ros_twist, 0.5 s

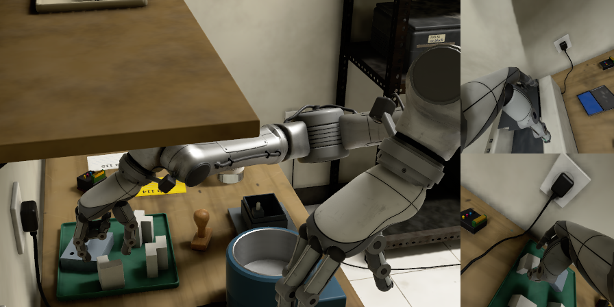R 756 -537 79, 0 0 -100, 96 -27 0, 33, tips 13 17 134, 16 84 136, 7 47 80, -10 44 71. L 673 -27 318, 0 0 -100, -100 0 0, 104, tips 9 10 133, 25 -112 135, 6 -113 135, -11 -113 131. Base. Camera 1039 397 773, -44 -77 -47, -87 49 0

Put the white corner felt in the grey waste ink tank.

right_twist: {linear: {x: -0.004, y: -0.001, z: -0.043}, angular: {x: -0.01, y: 0.01, z: -0.03}}
right_gripper: {position: 0.029}
right_thumb: {thumb_x: 0.000, thumb_y: 0.004, thumb_z: 0.000}
right_index: {index_x: 0.000, index_y: -0.005, index_z: 0.001}
right_middle: {middle_x: 0.000, middle_y: -0.002, middle_z: 0.000}
right_ring: {ring_x: 0.000, ring_y: 0.000, ring_z: 0.002}
left_twist: {linear: {x: 0.000, y: 0.000, z: 0.000}, angular: {x: 0.00, y: 0.00, z: 0.00}}
left_gripper: {position: 0.104}
left_thumb: {thumb_x: 0.000, thumb_y: 0.000, thumb_z: 0.000}
left_index: {index_x: 0.000, index_y: 0.000, index_z: 0.000}
left_middle: {middle_x: 0.000, middle_y: 0.000, middle_z: 0.000}
left_ring: {ring_x: 0.000, ring_y: 0.000, ring_z: 0.000}
cmd_vel: {linear: {x: 0.000, y: 0.000}, angular: {z: 0.000}}
